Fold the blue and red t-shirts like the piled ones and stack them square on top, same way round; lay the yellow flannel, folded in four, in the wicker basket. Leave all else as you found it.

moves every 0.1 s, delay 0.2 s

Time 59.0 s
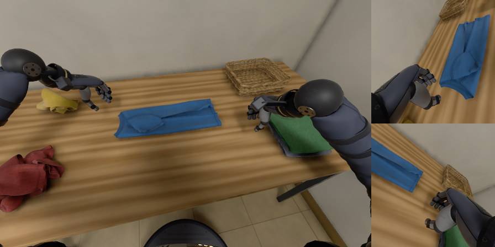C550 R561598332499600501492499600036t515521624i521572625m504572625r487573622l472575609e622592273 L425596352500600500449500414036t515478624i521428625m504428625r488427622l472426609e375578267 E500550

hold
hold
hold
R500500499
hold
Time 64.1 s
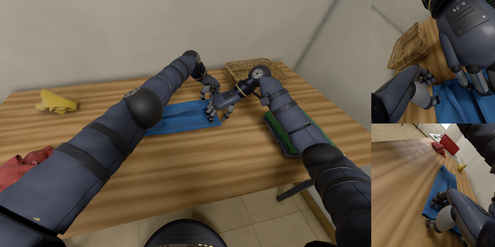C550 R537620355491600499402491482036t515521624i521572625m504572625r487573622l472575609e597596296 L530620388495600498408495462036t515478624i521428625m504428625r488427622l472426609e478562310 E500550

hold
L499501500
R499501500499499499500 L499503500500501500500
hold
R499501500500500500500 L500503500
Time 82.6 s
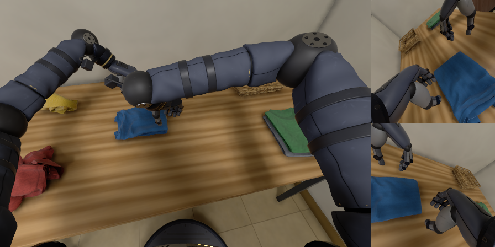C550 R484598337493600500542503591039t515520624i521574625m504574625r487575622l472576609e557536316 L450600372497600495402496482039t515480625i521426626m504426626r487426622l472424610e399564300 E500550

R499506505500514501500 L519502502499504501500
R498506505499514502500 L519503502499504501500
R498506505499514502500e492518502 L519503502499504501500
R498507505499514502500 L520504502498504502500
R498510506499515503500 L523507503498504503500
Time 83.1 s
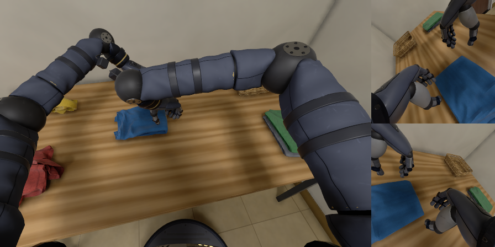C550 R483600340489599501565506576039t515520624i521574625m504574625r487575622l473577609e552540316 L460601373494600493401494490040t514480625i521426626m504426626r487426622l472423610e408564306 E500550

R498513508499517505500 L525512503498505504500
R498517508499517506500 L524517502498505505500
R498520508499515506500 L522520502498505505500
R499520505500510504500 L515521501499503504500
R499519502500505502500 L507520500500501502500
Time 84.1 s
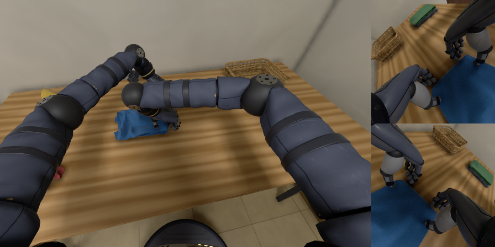C550 R481618345480598504586516548039t515520624i521574625m504574625r487575622l473577609e547557317 L475618375484598489401484501040t515481625i521426626m504426626r487426622l472423610e426569312 E500550

hold
hold
R500500500
R500501500
R499505500 L500504500500501500500
R499508500 L500507500
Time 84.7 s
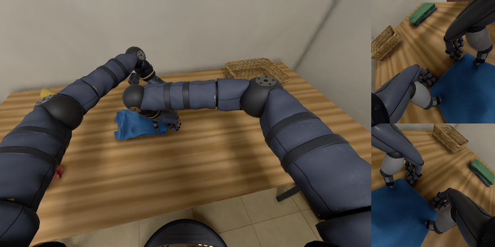C550 R481619345480598504586516548039t515520624i521574625m504574625r487575622l473577609e546558317 L474619375484598490401484501040t515481625i521426626m504426626r487426622l472423610e426568312 E500550

R500508500 L500507500
R500505500 L500504500
R499504500 Lm500499500
Rm500501501 Lt500500499
hold
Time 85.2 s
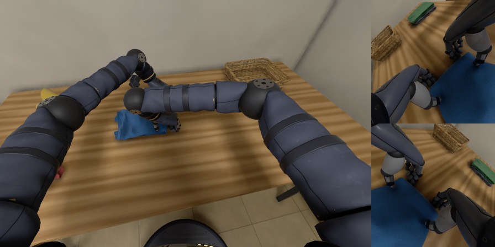C550 R481621345480598505586516548039t515519624i521574625m504573625r487574622l473577609e546560317 L474621375484598490401484502040t515481625i521426626m504427625r487426622l472423610e426569313 E500550

R500503500500499500500 Lt501500499
Rm500502501 L499503500
R499503500500500500500 Lm501498500
Rt499500500 Lt500499500
Rt499500501m500502502
R500503500m500502502 Lm500498501
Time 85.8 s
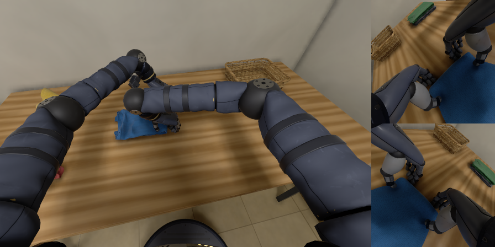C550 R481621345480598505586515549039t515519624i521574625m504573625r487574622l473577609e546559317 L474621375484598490401484502040t515481624i521426626m504427625r487426622l472423610e426570313 E500550

Lt500499501
Rm500503501 Lm500497501
L499502501
R498504499 L498502501
R498503499t500501500i500498501m500500501r500498500l500498500 L497502500t500498500i500502500m499501501r500502500l500502500
R497503499t500502499i500498500m500499501 L496503500t500494499i500504499m499500500r500506500l500506500
R497503498t500509498i500498500m500498500r500495500l500494500 L496503501t501486497i500508498m500503499
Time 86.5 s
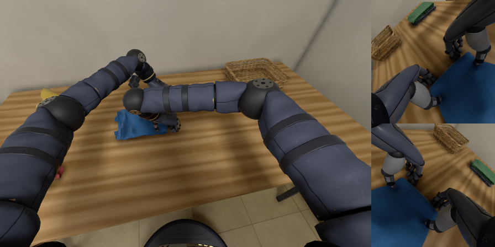C550 R481621345480598505586515548039t515520625i521574625m504574625r487575622l473577609e545559317 L474621375484598490401484502040t515480625i521426626m505426625r487426622l472423610e426570313 E500550

R497503498t501521495i500492498m500495499r500495500 L496503501t502474493i500514497m500507499r500505499l500505500
R497503499t503531490i500486496m500492497 Lt504464486i499519495m500510498
R498503499t504535484i499481494m500489497l500498500 L498502500t503468485i499518494m500511497r500503500l501503500
R499502499t503527487i499483495m500490498r500497500l500496500 L498502500t503477489i499516495m500510498r500505500l501505500
R498502499t502520490m500492498r500496500 L497503500t502482491i500516495l500505500
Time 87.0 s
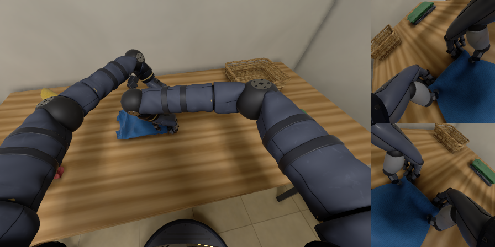C550 R479622344480598505586515549014t516538621i521566624m504569624r487569622l473571609e545560316 L473622375484598490401484502009t517459620i521438623m504432624r487432621l472430610e425570312 E500550

R498502499i500484495m501492498r500496500l500496500 Lt502480490i500517494m501508498r500504500l500505500
R498502499t502521489i500482494m501491497r500496500l500496500 L497503500t502481491m501508498r500504500l500504500
R498503499r500497500 L496503500t502479490i500518494
Rt502522488i499481494m500490497r500497500l500497500 L497504501t503477488i500520493m500510497r500503500l500502500
Rt502523487i499480493m500489497l500498500 Lt502478488i499520493r500502500l500502500
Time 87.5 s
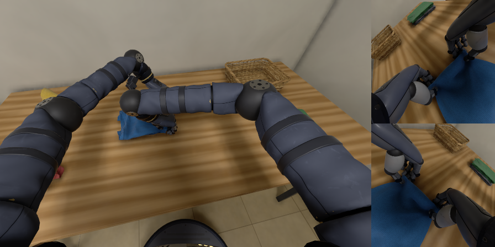C550 R479622344480598505586515548003t517546619i521564624m504565624r487564622l473566609e544560316 L472622375484598490401484502004t517456620i520438624m504436624r487438622l472437610e425570312 E500550

Rt502522488r500498500 Lt501480490i498519494m500509497r500502500l500502500
Rt502523487r500498500l500498500 Lt501478489i498520493m501510497r500502500l500502500
Rt502524486i499479492m500489496 Lt502474486i499522491m501511496
Lt502473485i499523491m501511496r500502500l500502500
Lt502472484m500512495r500502500
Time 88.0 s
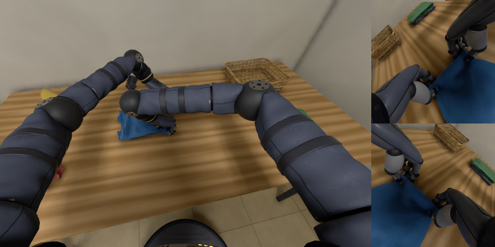C550 R478622344480598505586515548003t518547619i522564625m504564625r487560622l473562609e543560316 L472622375484598490401484502004t518456621i522438625m504437625r487442622l472440610e425570312 E500550

Rm501488496 Lt502472484r500502500
Rr500499500 L498503500i493522491m500513495r500503500l500502500
Rt502525486i498478492
Rl500499500 L497504500t502471483
Lt503470483i497524490m501513495
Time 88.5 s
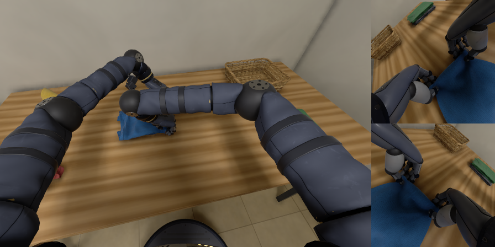C550 R478622344480598505586515548002t518546620i522564625m504564625r487559622l473561609e543560316 L472622375484598490401484502003t518456621i524440626m504438625r487444622l472443610e425570312 E500550

Rt502526485i498477491m500488495r500499500
Rl500499500 Li500525489r500501499l500501500
Lm500513495r500501499
hold
Lt502470482i499526489r500502500
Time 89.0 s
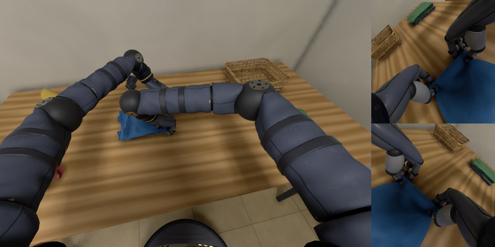C550 R478622344480598505586515548002t518547620i520564625m503564625r487558622l472560609e543560316 L472622375484598490401484502002t518455621i519439626m504439626r487445622l472444610e424570312 E500550

Ll500501500
R499502499 L498503501
R498497499 L497497501499500500500
R497489499499501499500 L495490501t503469482m502513494
R495480498499501498500m501487496 L494481501499500499500
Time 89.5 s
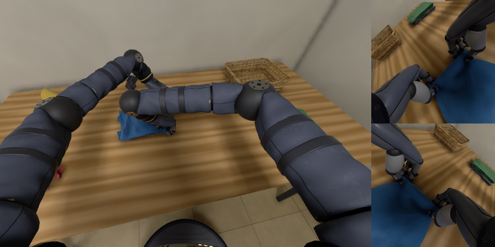C550 R478621344480598505586515548002t517547620i520564625m503564625r487557622l472559609e544560316 L472621375484598490401484502002t517456621i518439626m503439626r487447622l472445610e425570312 E500550

R494473497499501498500t502520489i500480493m501490496 L493473499499501498500m501513494
R494470497500501498500t501513494i500484495m501492497r500499500l500499500 L492470499499501498500
R493470498501500498500t500508498i500488497m501494498 L492470499499500498500i502527488
R492472498501500498500t499508497 L491471499499499498500
R490472497501500498500t499510496i499488496m500493498r500499500e487482496 L489471498499499497500l500501500
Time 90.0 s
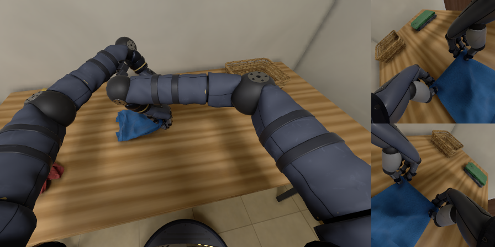C550 R476609342483598505587513547003t518545621i521563626m504563625r487557622l472559609e540555316 L468609374487598488401487503001t517455622i518439626m503440626r487447622l472445610e423565312 E500550

R489472496502499498500l500499500e486478495 L488471497499499497500
R490472496502499498500e487471493 L489471497499499497500
R491472496502499498500e489474493 L490471498499498498500e492486498
R493472497502498498500i500488496e491478494 L491472498499498498500e491485499
R496472498502497498500e495475493 L493471498500498498500
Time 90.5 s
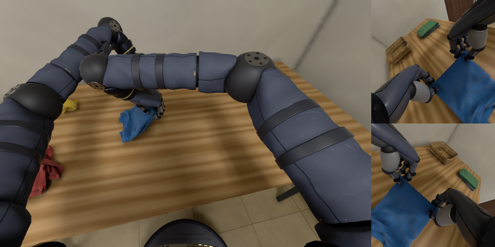C550 R471594341487599507587508548003t518544622i521563626m504562626r487556622l472558609e534543313 L463594373492599486400492502001t517455621i518439626m503440626r487447622l472446610e418559311 E500550

R499471498501497498500t500513495i499487496m501493497e498472492 L495471498500497497500
R501470498501497498500t499511496i499488496 L496470497500496497500
R502470499501496498500e502476493 L497470497500496498500r500501500
R503471499501494499500r500499500e504472492 L497470497500495498500
R504471499501494499500 L498471498500494498500
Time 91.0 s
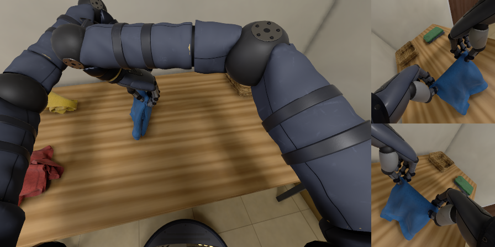C550 R469578340490599509585503553003t518545622i521563626m504562626r487556622l472557609e531530309 L460579371497599486400497496001t517455621i518439626m503440626r487447622l472446610e414553310 E500550

R504477499501495498500 L499477498500495499500
R504484500501497499500 L500484499500496499500
R503492500 L500492500
R501497500
hold
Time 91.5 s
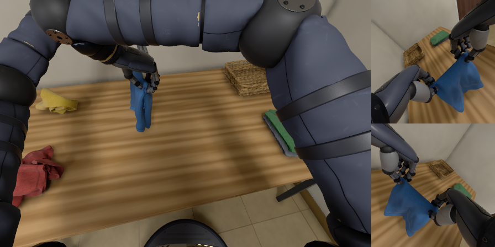C550 R471566340491599510580501560003t518545622i521563626m504562626r487555622l472557609e534520306 L459567371501599486401499487001t517455621i518439626m503440626r487448622l472446610e412548309 E500550

hold
hold
hold
hold
hold
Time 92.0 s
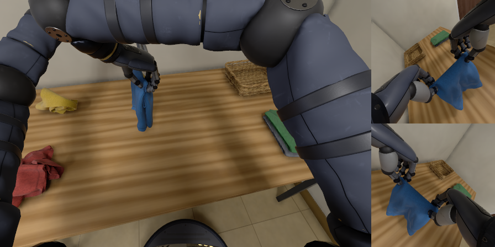C550 R471566340491599510580501560003t518545622i521563626m504562626r487555622l472557609e534520306 L459566370501599486401499488001t517455621i518439626m503440626r487448622l472446610e412547309 E500550

hold
hold
hold
hold
hold
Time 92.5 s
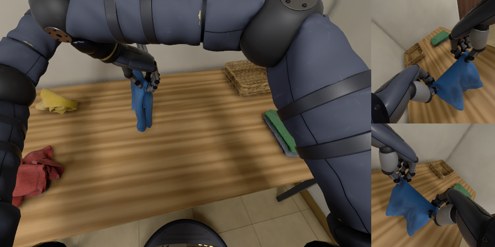C550 R471566340491599510580501560003t518545622i521563626m504562626r487555622l472557609e534520306 L459566370501599486401499488001t517455621i518439626m503440626r487448622l472446610e412547309 E500550

hold
hold
R504498500500496500500 L500498498500496500500
R509495501500492500500 L500495497500492500500
R514492503501488500500 L501493495500488500500
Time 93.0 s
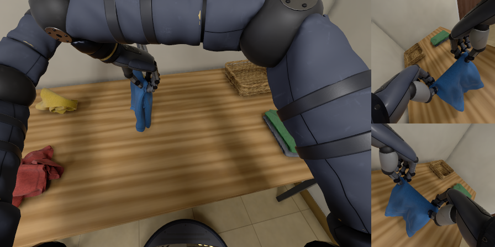C550 R471566340491599510579501561003t518545622i521563626m504562626r487555622l472557609e534520306 L459566370501599486401499487001t517455621i518439626m503440626r487448622l472446610e412547309 E500550

R516491503501485500500 L502492494500486499500
R518491504500484500500 L502492493500484499500
R517492504500484500500t500515493i499485495m500492497e531493502 L502492493500484500500
R517492505500485500500t499514494e531489498 L503492493500484500500
R517492505500485500500t499511495i500487496m500494497e531491498 L504492493500484499500
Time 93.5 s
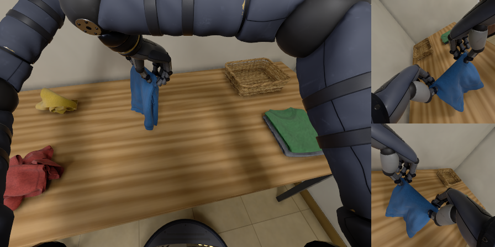C550 R479562342489599508562501579003t518545622i521563626m504562626r487555622l472557609e547517308 L460563368505599486407500463001t517455621i518439626m503440626r487448622l472446610e405548305 E500550

R517493504501485500500 L505493492500485499500
R517494505501485500500l500499500 L505494493500485500500e489495492
R516495505500485501500m501494498 L505495493500485500500e489494491
R516495506500485501500 L505496492500485499500
R516497506500485500500 L505497491499485499500
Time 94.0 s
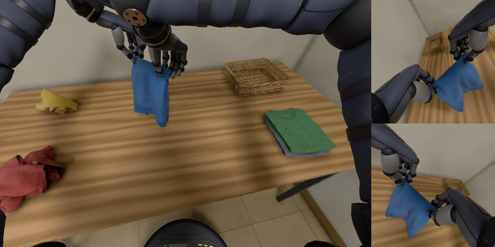C550 R488559345487599506537500593002t519544622i521563626m504561625r487555622l472557609e564515308 L462559364509599488421500438001t516455621i518439626m503440626r487448622l472446610e397548300 E500550

R516498506500486500500 L506497491499486499500
R516498506500486501500 L506498491500486500500
R516498506500485501500 L508498491500485500500
R516499506500485501500 L509498491500485500500
R516498507500485500500 L510499491500485500500
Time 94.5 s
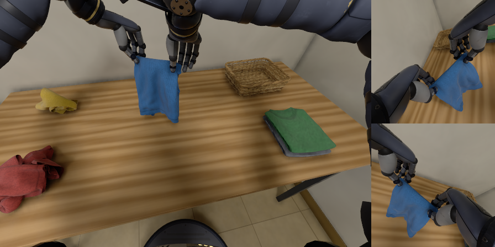C550 R496557348485599502510500599002t520544622i521563626m504560626r487555622l472556609e579519308 L466558359513599491441500419001t516455621i518439626m503440626r487447622l472446610e393545296 E500550

R515498507500485500500e523509495 L511499490500485500500
R515499507500485501500e522508494 L512499490500485499500
R515499507500485501500 L513499490500484499500
R515499507500485500500 L515498490500484500500
R515499508500484500500 L515499489499484500500
